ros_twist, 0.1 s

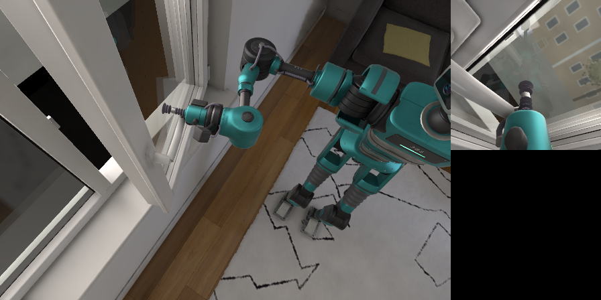R 419 -563 1236, 34 -94 0, -35 -13 93, 40. Camera 652 -296 1725, -41 -18 -89, -53 85 7

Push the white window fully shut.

twist: {linear: {x: 0.044, y: -0.101, z: -0.008}, angular: {x: -0.04, y: 0.12, z: -0.17}}
gripper: {position: 0.040}
